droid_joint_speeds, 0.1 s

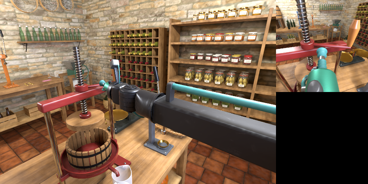R joints -42 93 265 269 90 12 77, 965 779 1245, 87 50 5, 48 -85 23, 40. Torso joints 688. Camera 356 717 1403, 94 -12 -32, -14 -99 -2

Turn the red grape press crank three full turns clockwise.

[0.28, 0.05, 0.003, 0.003, 0.10, -0.62, -0.10, 0.00, 0.000]
